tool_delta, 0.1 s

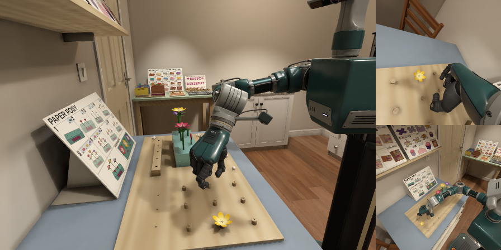R 51 309 444, -2 100 2, -63 0 -78, 24, tips 16 20 106, 17 75 108, 6 43 74, -10 40 66, -22 40 60. Base. Camera 404, -1 32 95, 100 3 0

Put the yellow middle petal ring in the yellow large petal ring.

R531520528500502484501t500500500i500500500m500500500r500500500l500500500
